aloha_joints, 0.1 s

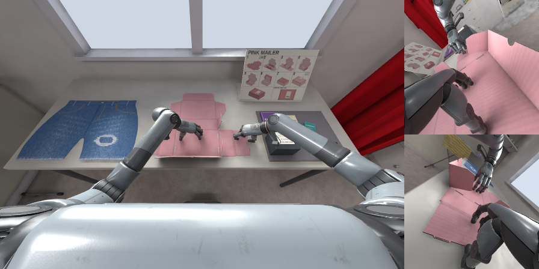R joints 18 59 -40 96 97 -49 -64, 492 -229 4, 4 11 -99, 25 96 11, 31, tips 16 13 108, 27 77 109, 6 44 75, -13 40 67. L joints 14 20 -27 97 53 -74 -51, 497 65 16, 1 -2 -100, -15 99 -2, 91, tips 16 8 123, 28 -98 125, 6 -101 123, -17 -99 121. Torso joints 667. Base. Camera 114 -2 667, 53 0 -85, 0 -100 0
[0.241, 0.342, -0.468, 1.691, 0.921, -1.292, -0.893, 0.95, 0.016, 0.008, 0.123, 0.028, -0.098, 0.125, 0.006, -0.101, 0.123, -0.017, -0.099, 0.121, 0.309, 1.023, -0.694, 1.684, 1.690, -0.848, -1.110, 0.33, 0.016, 0.013, 0.108, 0.027, 0.077, 0.109, 0.006, 0.044, 0.075, -0.013, 0.040, 0.067, 0.667, 0.000, 0.000, 0.000]

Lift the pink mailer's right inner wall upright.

[0.242, 0.338, -0.476, 1.651, 0.925, -1.283, -0.911, 0.91, 0.017, 0.005, 0.124, 0.028, -0.098, 0.125, 0.006, -0.099, 0.125, -0.017, -0.099, 0.121, 0.309, 1.017, -0.690, 1.690, 1.699, -0.846, -1.107, 0.29, 0.017, 0.016, 0.107, 0.027, 0.078, 0.109, 0.006, 0.044, 0.075, -0.013, 0.040, 0.067, 0.666, 0.000, 0.000, 0.000]
